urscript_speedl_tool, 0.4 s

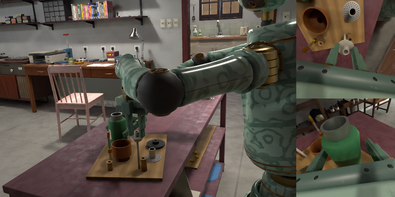R -142 391 944, -65 34 -68, -72 1 69, 94. L -54 332 775, 3 100 -2, 86 -3 -51, 32. Base. Camera 476, -1 27 96, 100 5 0

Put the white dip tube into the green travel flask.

speedl(in_tool([0.001, -0.001, 0.001, 0.00, 0.00, 0.00]), a=5) # right
rq_move(107) # right
speedl(in_tool([0.002, 0.001, 0.000, 0.00, 0.00, 0.00]), a=5) # left
rq_move(226) # left
set_base([0.000, 0.000, 0.000])
